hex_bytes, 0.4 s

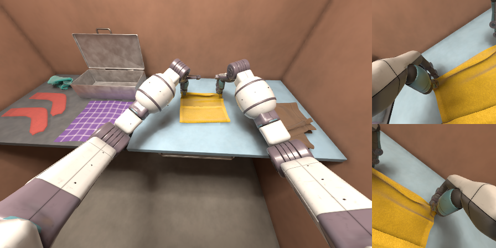R 230 503 737, 0 100 6, -5 -6 100, 0, tips 22 57 150, 30 67 155, 6 60 151. L -15 506 732, -1 100 5, 1 5 -100, 0, tips 25 -52 151, 34 -71 154, 7 -68 153. Base. Head 3 49. Camera 1406, 0 75 66, 100 0 0

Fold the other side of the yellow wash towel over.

7FB7F77DA800800800FFF8008008008017F37F380080080080180D7E1800800800FFF800800800800800800800800800800800800800800
